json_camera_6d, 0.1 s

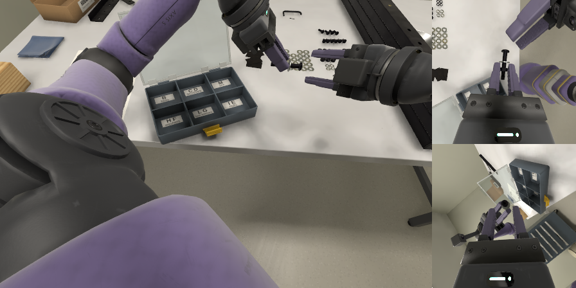R 167 -126 344, -53 -38 75, -10 91 39, 30. L 115 -148 365, 67 49 56, -17 83 -52, 13. Camera 403, 0 -53 -85
{"right": {"position": [0.167, -0.126, 0.344], "rotation": [0.840, -0.131, 0.527, -0.103, 0.914, 0.393], "gripper": 0.030}, "left": {"position": [0.115, -0.148, 0.365], "rotation": [0.722, -0.255, -0.643, -0.173, 0.834, -0.525], "gripper": 0.013}}

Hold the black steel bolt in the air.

{"right": {"position": [0.161, -0.130, 0.353], "rotation": [0.839, -0.131, 0.527, -0.103, 0.914, 0.393], "gripper": 0.030}, "left": {"position": [0.115, -0.148, 0.365], "rotation": [0.734, -0.246, -0.633, -0.173, 0.834, -0.525], "gripper": 0.000}}
